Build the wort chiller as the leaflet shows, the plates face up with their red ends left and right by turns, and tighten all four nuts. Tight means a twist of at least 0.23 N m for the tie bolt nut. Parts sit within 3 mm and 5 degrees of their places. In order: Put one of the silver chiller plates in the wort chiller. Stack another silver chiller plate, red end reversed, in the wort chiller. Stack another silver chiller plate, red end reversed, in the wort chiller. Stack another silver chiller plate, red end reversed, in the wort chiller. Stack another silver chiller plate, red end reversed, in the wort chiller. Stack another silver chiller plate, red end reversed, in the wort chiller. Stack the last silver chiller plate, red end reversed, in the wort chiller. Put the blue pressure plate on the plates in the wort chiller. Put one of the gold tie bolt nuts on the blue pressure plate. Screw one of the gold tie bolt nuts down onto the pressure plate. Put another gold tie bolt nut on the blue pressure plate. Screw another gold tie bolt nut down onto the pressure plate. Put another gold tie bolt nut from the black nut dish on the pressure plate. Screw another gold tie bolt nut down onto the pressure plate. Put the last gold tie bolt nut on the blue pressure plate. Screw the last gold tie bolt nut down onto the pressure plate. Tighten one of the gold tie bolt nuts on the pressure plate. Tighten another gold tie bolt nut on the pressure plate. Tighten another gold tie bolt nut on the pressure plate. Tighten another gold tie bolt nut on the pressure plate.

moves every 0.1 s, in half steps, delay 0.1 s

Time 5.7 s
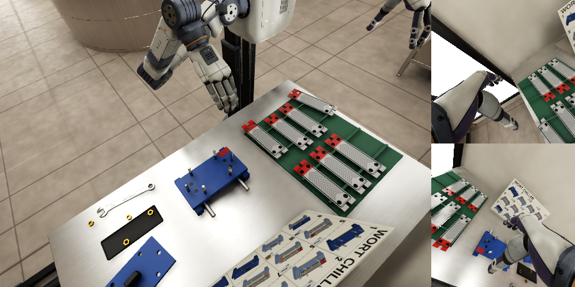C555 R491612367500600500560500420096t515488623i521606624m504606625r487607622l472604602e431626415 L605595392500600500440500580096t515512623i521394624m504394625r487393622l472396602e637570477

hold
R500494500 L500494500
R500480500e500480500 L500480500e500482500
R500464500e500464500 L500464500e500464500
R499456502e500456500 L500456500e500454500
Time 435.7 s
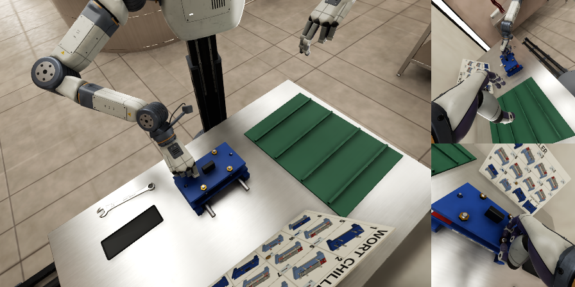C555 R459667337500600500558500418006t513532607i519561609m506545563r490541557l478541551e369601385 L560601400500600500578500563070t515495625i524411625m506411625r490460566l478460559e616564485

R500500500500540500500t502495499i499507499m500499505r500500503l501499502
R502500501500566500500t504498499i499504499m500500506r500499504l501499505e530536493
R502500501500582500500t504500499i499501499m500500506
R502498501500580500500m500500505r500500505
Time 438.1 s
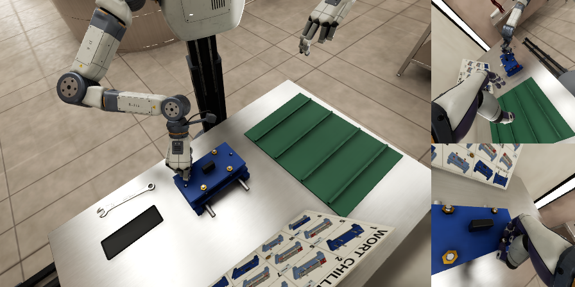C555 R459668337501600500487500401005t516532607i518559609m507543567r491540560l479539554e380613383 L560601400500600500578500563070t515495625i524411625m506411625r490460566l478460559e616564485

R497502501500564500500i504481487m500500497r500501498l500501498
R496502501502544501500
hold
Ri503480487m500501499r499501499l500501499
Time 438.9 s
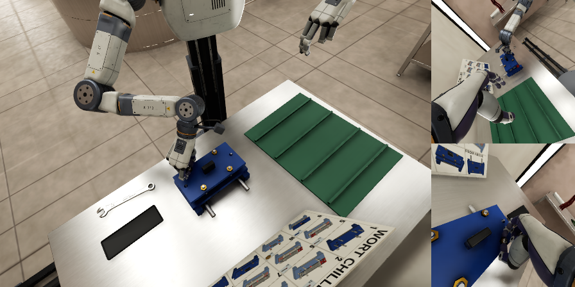C555 R460668337500600500454500411005t512532607i519560609m507545563r490541557l478541551e390619381 L560601400500600500578500563070t515495625i524411625m506411625r490460566l478460559e616564485

Rt505510495i501489494
R496502501t499500500i500499500
Rt500498500i500502500
Rt500495501i500504500
Rt501492499i499510499m500499503r500500502l500499501
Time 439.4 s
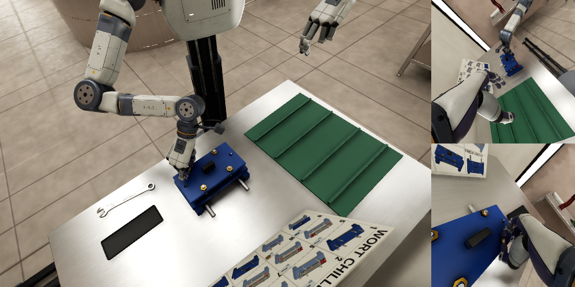C555 R459668337500600500453500412006t511531607i519560609m507545563r490542556l478541551e390619381 L560602400500600500578500563070t515495625i524411625m506411625r490460566l478460559e616564485

Rt503494499i498510499m500500506r501497503l500499503
Rt504498499i498508499m500500506r500499506l501498504
Rt504501500i498503499m500500506l501499505
Ri499498500m500499505r500500503
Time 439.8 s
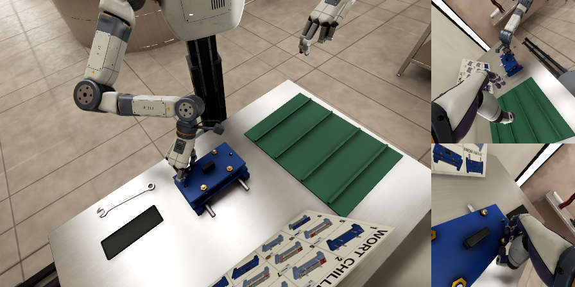C555 R459668337500600500453500412019t514524606i518571608m507544568r490539560l478540554e390619381 L560601400500600500578500563070t515495625i524411625m506411625r490460566l478460559e616564485

Ri500497500r500500502l500500503
R500486500m500500502r500500502
R500462500t501500500r500500502l500500502
R492436493500494500500r500500502
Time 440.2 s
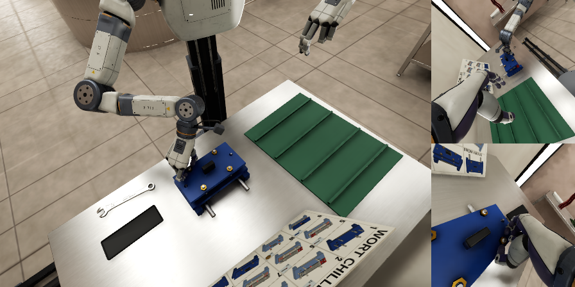C555 R459667337500600500453500412016t516525607i517569608m507543573r490540564l479539558e390619381 L560601400500600500578500563070t515495625i524411625m506411625r490460566l478460559e616564485

R478414482500484500500e467454485
R458408467500470500500e437434492
R436420450500456500500
R422432441500448500500
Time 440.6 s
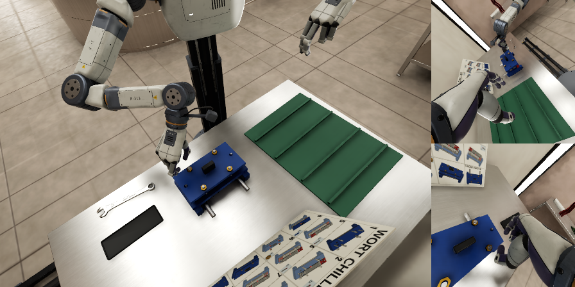C555 R455651334500600500463500407016t517525607i517569607m507544574r490540566l478539559e384611379 L560601400500600500578500563070t515495625i524411625m506411625r490460566l478460559e616564485

R421436439501446498500
R434446449501452498500
R452458461500464500500
R470476476500478500500
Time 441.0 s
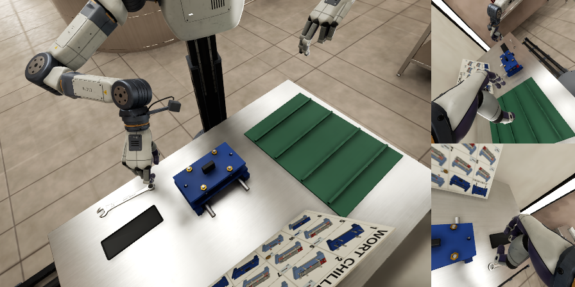C555 R440638322500600500498500400016t517525607i517569607m507544574r490540566l478539559e366596385 L559601400500600500578500563070t515495625i524411625m506411625r490460566l478460559e616564485

R487488487
hold
hold
hold
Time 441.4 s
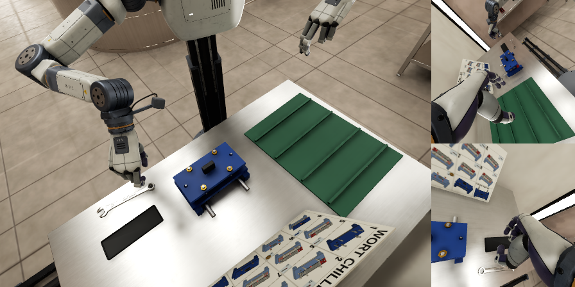C555 R436635319500600500508500400016t517525607i517569607m507544574r490540566l478539559e363592387 L560601400500600500578500563070t515495625i524411625m506411625r490460566l478460559e616564485

hold
hold
hold
hold
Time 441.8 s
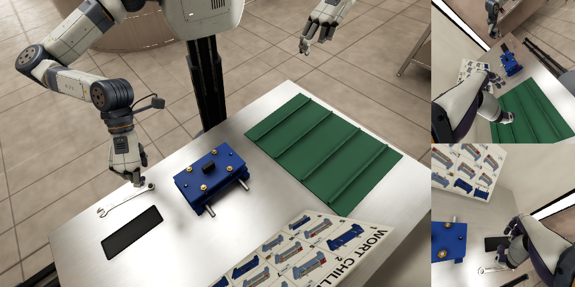C555 R436635319500600500507500400016t517525607i517569607m507544574r490540566l478539559e363592387 L560601400500600500578500563070t515495625i524411625m506411625r490460566l478460559e616564485

hold
hold
hold
hold
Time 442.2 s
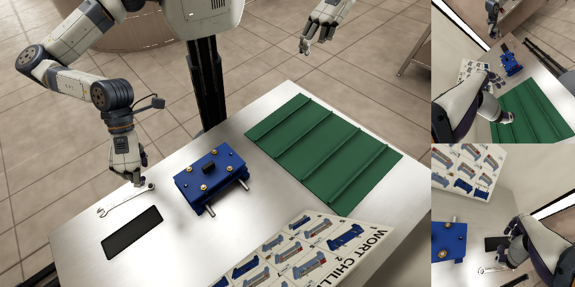C555 R436635319500600500507500400016t517525607i517569607m507544574r490540566l478539559e363592387 L560601400500600500578500563070t515495625i524411625m506411625r490460566l478460559e616564485

done
